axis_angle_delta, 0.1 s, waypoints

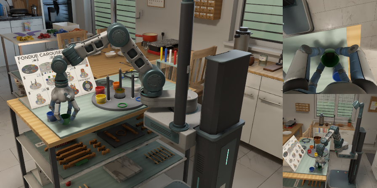R 364 503 60, 0 0 -100, 81 58 0, 52, tips 0 -35 157, 36 0 157, 0 36 158, -35 0 157. Base. Camera -762 990 673, 70 -60 -39, -65 -76 1

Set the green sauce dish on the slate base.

position: -0.3 -6.7 1.3; rotation: -0.62 0.68 -0.40 0.1; gripper: 3.7; thumb: 0.0 1.2 -0.4; index: -1.9 0.0 -0.7; middle: 0.0 -2.0 -0.8; ring: 1.8 0.0 -0.7
base: 0.0 0.0 -0.1
